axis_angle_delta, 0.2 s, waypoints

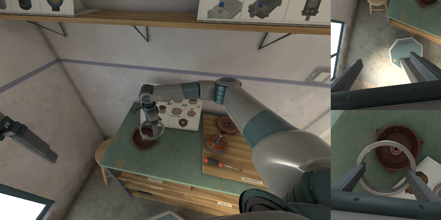R 597 -81 982, -1 0 -100, 99 15 -1, 107. L 357 284 1277, 0 0 -100, 0 -100 0, 128. Base. Camera 135 -22 1593, 68 -21 -70, -29 -96 0

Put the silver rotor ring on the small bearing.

right position: 2.1 4.6 -3.9; rotation: 0.32 -0.79 -0.52 0.7; gripper: 12.8
left position: 0.0 0.0 0.0
base: 0.0 0.0 0.0
